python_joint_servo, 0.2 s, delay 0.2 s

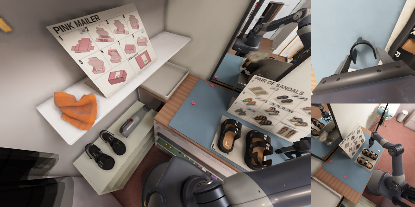R joints 36 62 48 0 69 -66, 555 -365 72, 0 0 -100, -49 87 -1, 79. Torso joints 511. Base. Camera 2 194 708, 48 34 -81, 58 -82 0
arm.servo_j([0.635, 1.086, 0.844, -0.001, 1.204, -1.147])
arm.gripper.move(0.079)
torso.move(0.511)
base.move(0.000, 0.000, 0.000)

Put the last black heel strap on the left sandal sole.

arm.servo_j([0.635, 1.090, 0.847, -0.001, 1.197, -1.147])
arm.gripper.move(0.039)
